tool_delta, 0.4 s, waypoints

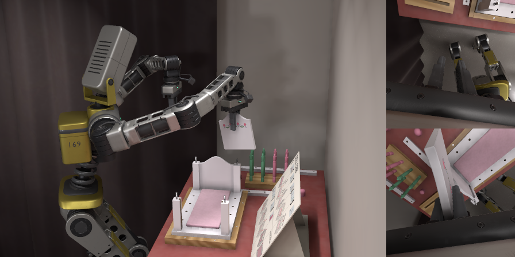R 141 623 1824, -1 100 0, -68 0 -74, 9. L -104 609 2011, 1 100 0, -30 0 -95, 21. Base. Camera 951, -1 32 95, 100 3 0

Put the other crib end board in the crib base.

R502501500500500500491 L501501500500500500500 B530497383
